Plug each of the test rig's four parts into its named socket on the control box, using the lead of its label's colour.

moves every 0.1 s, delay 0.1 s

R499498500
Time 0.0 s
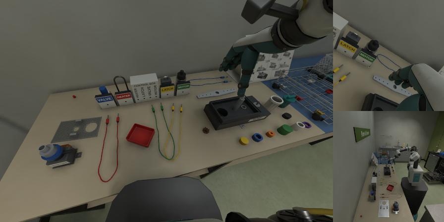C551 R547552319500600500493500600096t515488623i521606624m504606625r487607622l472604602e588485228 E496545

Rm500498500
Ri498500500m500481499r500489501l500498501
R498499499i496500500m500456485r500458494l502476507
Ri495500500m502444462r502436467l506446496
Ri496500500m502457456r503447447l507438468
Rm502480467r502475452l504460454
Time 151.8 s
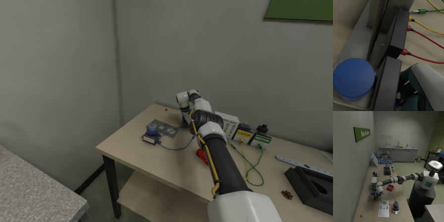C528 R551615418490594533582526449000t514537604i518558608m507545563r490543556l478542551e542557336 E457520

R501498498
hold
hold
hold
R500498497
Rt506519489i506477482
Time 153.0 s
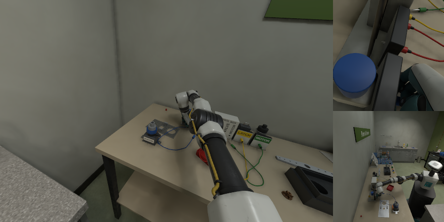C528 R550616417490594532582526449000t516539602i519555609m507546562r490543556l478542551e542557335 E457520

hold
Rt505522487i506476478
Rt505520489i505478480
Rt504511495i503489488m500500502r500498502l501498502
Rt502496502i500505496m500498506r500498506l501498507
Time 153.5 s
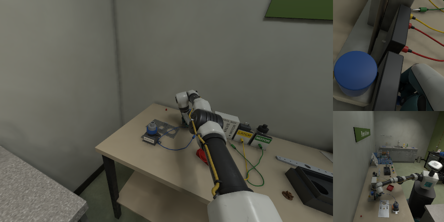C528 R549616417490594532582526449000t516540602i519552610m507547562r490543556l478542551e542557335 E457520

Rt501489503i498514498m500495510l501498505
Rt501488503i498513497m500497512r500499505
Rt501487503i499510497m499499511r500500503l500500502
Rt500495502m499501509
Rt500499501i500500501r500500502
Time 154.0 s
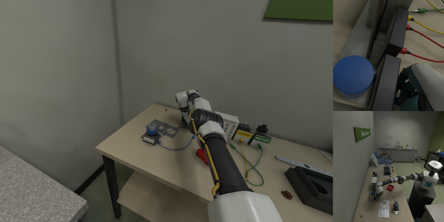C528 R550615418490594533582526449014t517526607i517568606m506542572r490541563l479540557e542556336 E457520

Rm500502507r500500502l500500502
Rm500502507
R502499497m500503507r500500502
R505492497i500499500
R508484494499501500500
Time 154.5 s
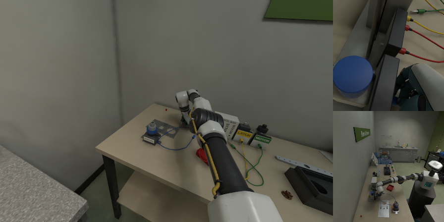C528 R550614417490594533582526449013t517528607i517567608m506544577r490541566l478540559e542555335 E457520

R508477487497503499500
R505473479495504499500m500499498
R503474472494505498500m500498497
R503479467493505496500m500498496
R503486464494503495500m500499498
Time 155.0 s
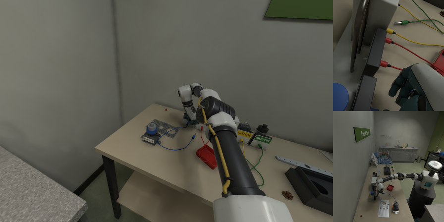C528 R553603407495597525579519441012t517528607i517566608m506543577r490541566l478540559e547541332 E457520

R502490462494501494500m500500498
R502490461495498493500
R502490462495496493500m500501499
R501491465496495494500
R501492471497495494500
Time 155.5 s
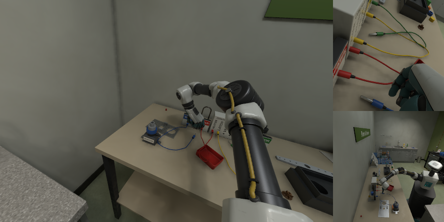C528 R554598389506598517582505444012t517528607i517566608m506543575r490541566l478540559e558527324 E457520

R501494480498496496500
R501495488498497497500
R500497494
hold
hold
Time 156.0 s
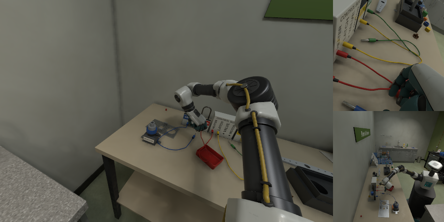C528 R555597383509598516585500447012t517528607i517566608m506544575r490541566l478540559e561525322 E457520

hold
R501504500500498500500
R503511502500496500500
R505522506500493500500
R506530508500491501500
R505535508500491501500
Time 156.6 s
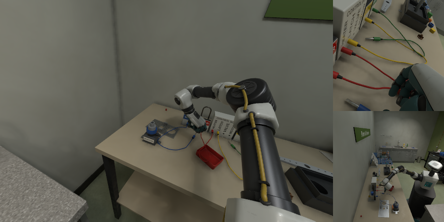C528 R556604385508598516589500453012t517528607i517566608m506544575r490541566l478540559e561528324 E457520

R505533506500493500500
R503527504
R501520501
R500511499
R500505499
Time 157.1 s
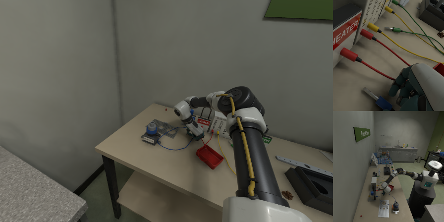C528 R558619388507599516592500461012t517528607i517566608m506544575r490541566l478540559e558534327 E457520

hold
hold
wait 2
Rt500505500i500495500
hold
Ri501495500
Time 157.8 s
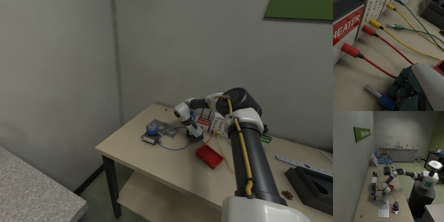C528 R558620389507598516592500461009t517530607i517564608m506544575r490541566l478540559e558534327 E457520

Ri501495500
Ri501495500
Rt500498500i500495500
Rt501504497i501494497m500500499r500500499
Rt502516491i503485490m500500497r500500497l501500498
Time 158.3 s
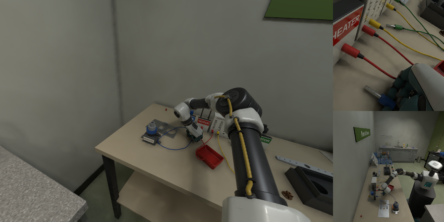C528 R558620389507598516592500461005t517531607i518558609m506544574r490541566l478540559e558534327 E457520

Rt503525484i505478483
Rt504526484i506477483m500500497r500500497l501500497
Rm500500497r500500497
Ri505477483m500500497l500500498
Rm500500497r500500497l500500498
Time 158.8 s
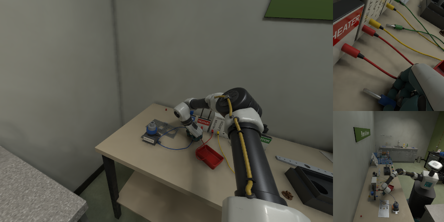C528 R558620389507598516592500461000t517535605i519557607m506544570r490540562l479540556e558534327 E457520

Rt505525484i506476482m500500497r500500497l500500498
hold
Rm500500497r500501497l500501498
hold
Rm500500497l500501498
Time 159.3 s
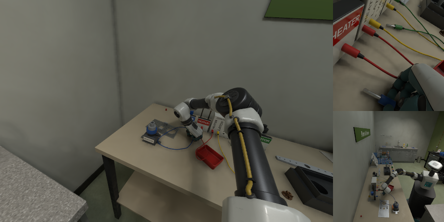C528 R558620389507598516592500461000t517536605i518557608m506544566r491540559l479540554e558534327 E457520

R500495498m500501498r499501498l500501498
R500489498
R499479497500500501500
R496468496
R493457493500501503500
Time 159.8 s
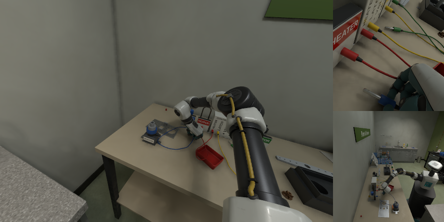C528 R557615388506599516592501461000t517536605i518557608m506545563r490542556l478542551e560531325 E457520

R490449490500501504500
R488446488500500505500
R486446487500499506500
R484448486501498507500
R481449485502498507500
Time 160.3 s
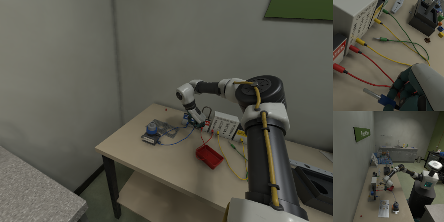C528 R552592384499599516592508460000t517536605i518557608m506545563r490542556l478542551e565522319 E457520

R479449483502497508500
R477449483503497508500
R475451483504497508500
R473452485504496508500
R474455487504496508500
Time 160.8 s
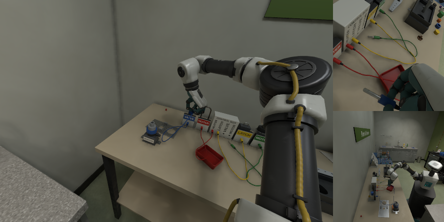C528 R539564376483596522591523466000t517536605i518557608m506545563r490542556l478542551e566508307 E457520

R475460489504496507500
R480469492504497505500
R486479495503498504500
R492488497
R497494498
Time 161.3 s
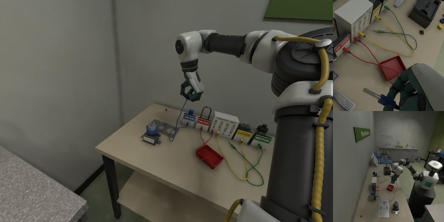C528 R529549373473593526590533473000t517536605i518557608m506545563r490542556l478542551e563502302 E457520

hold
hold
hold
B499499500
B495497498
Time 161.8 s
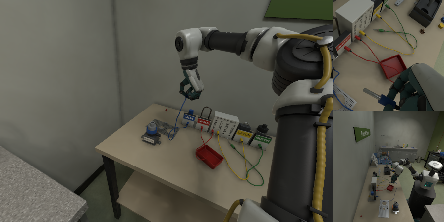C528 R528548373472593526590534473000t517536605i518557608m506545563r490542556l478542551e563501302 E457520

B488492494
B479487490
R504498497501500501500 B472482487
B466478485
B462475483
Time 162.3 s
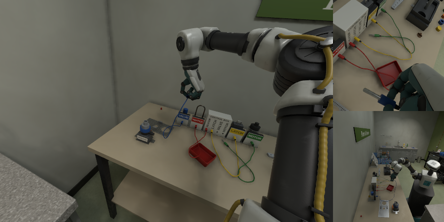C528 R529548372472592527590535473000t517536605i518557608m506545563r490542556l478542551e568502300 E457520

B459474482
R498498499 B457473481
B458474481
B460475482
B465478484
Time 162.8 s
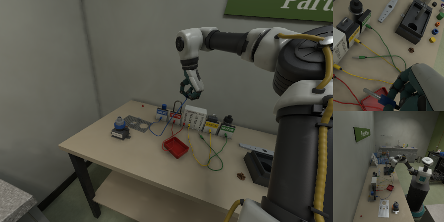C528 R528548373472592527590535473000t517536605i518557608m506545563r490542556l478542551e565501301 E457520

B469480486
B476485489
B484489493
B493495497
hold
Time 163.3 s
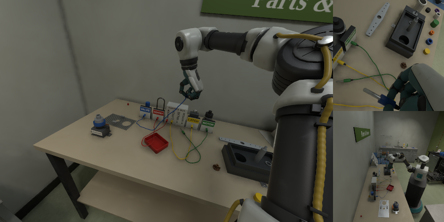C528 R527548373472592527590535474000t517536605i518557608m506545563r490542556l478542551e561501302 E457520

hold
hold
hold
hold
hold
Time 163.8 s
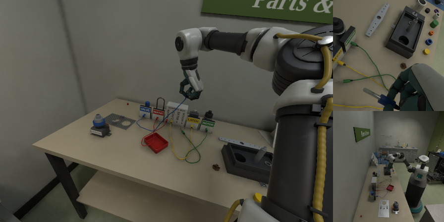C528 R528548373472592527590535473000t517536605i518557608m506545563r490542556l478542551e563501302 E457520

hold
hold
R499504500
R499511502500499501500
R499524505499498502500
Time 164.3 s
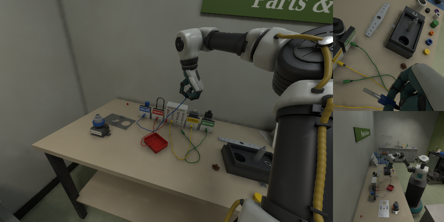C528 R528548373472592527590535473000t517536605i518557608m506545563r490542556l478542551e563502302 E457520

R498534508499498502500
R497544511499498503500
R497549513499498504500
R498551515500498504500
R499551517501498504500
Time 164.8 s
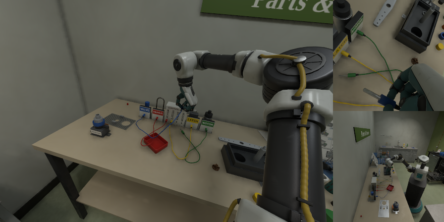C528 R526571379466591523589539476000t517536605i518557608m506545563r490542556l478542551e566511311 E457520

R499551519501499505500
R499549520502499505500
R500544520503499505500
R500537518504500505500
R500524513
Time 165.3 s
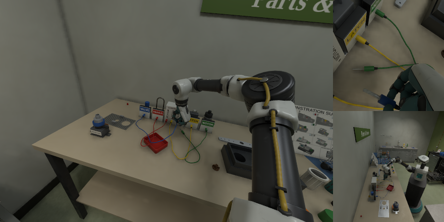C528 R526597390458587525586547479000t517536605i518557608m506545563r490542556l478542551e566523319 E457520

R500514508502500502500
R500505503
hold
hold
hold
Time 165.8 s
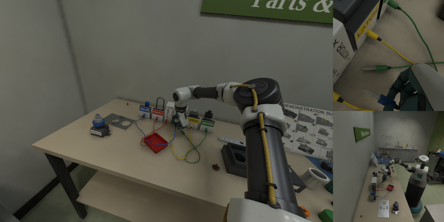C528 R526603394456586527584550480000t517536605i518557608m506545563r490542556l478542551e565525321 E457520

R501503502
R501509508500501500500
R502517517
R503522523500501500500
R504520522
R504513519
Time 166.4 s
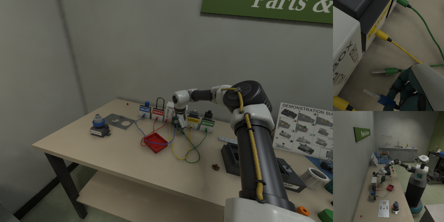C528 R527611402456586527584550479000t517536605i518557608m506545563r490542556l478542551e557531326 E457520

R504504514
R503499510
R502497506
R501498503
hold
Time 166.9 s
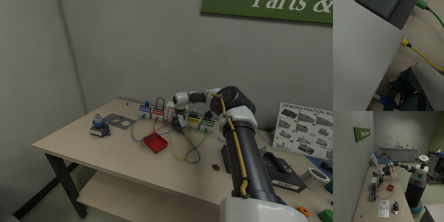C528 R528614408456586527584550479000t517536605i518557608m506545563r490542556l478542551e553534328 E457520

R501498499
hold
hold
R501498502
R502498506
R502498508500501500500
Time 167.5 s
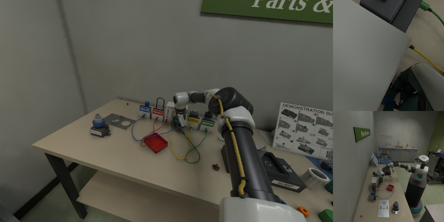C528 R529614410456586527584550479000t516536605i518557608m506545563r490542556l478542551e552535329 E457520

R503497510
R503498511
R504497512
R504497514
R504498512
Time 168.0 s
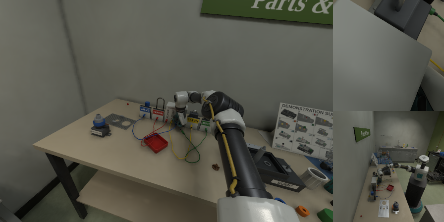C528 R530614415456586527584550478000t516536605i518557608m506545563r490542556l478542551e549539332 E457520

hold
R502498505
R501498500
R500498495
R500498495
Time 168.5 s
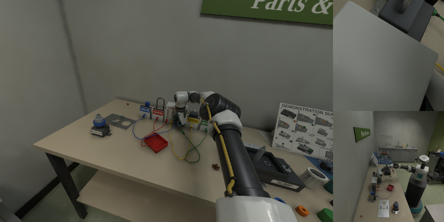C528 R530614416456586528584550478000t515536605i518557608m506545563r490542556l478542551e548541333 E457520

hold
hold
R500497497
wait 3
Rt504522486i505478484m500500499r500501500
Rt501510495i502490495m500500499
